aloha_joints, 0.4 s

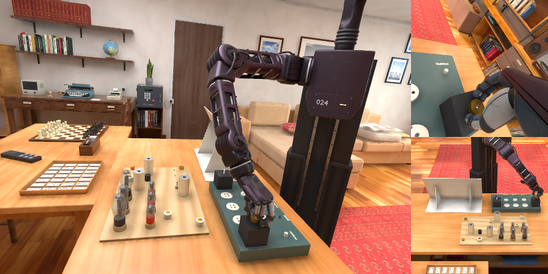R joints 96 32 -146 87 -2 18 79, 496 -127 910, 1 0 -100, 22 98 1, 28, tips 13 19 104, 20 60 105, 6 60 105, -8 34 55, -18 33 50. Torso joints 780. Base. Camera 1006 -31 1259, -85 -44 -28, -48 87 8
[1.667, 0.560, -2.550, 1.512, -0.040, 0.314, 1.373, 0.35, 0.013, 0.019, 0.104, 0.020, 0.060, 0.105, 0.006, 0.060, 0.105, -0.008, 0.034, 0.055, -0.018, 0.033, 0.050, 0.780, 0.000, 0.000, 0.000]

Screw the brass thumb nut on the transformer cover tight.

[1.457, 0.485, -2.203, 1.109, -0.561, 1.022, 1.186, 0.25, 0.013, 0.020, 0.104, 0.020, 0.056, 0.105, 0.006, 0.055, 0.105, -0.008, 0.034, 0.055, -0.018, 0.033, 0.050, 0.783, 0.000, 0.000, 0.000]
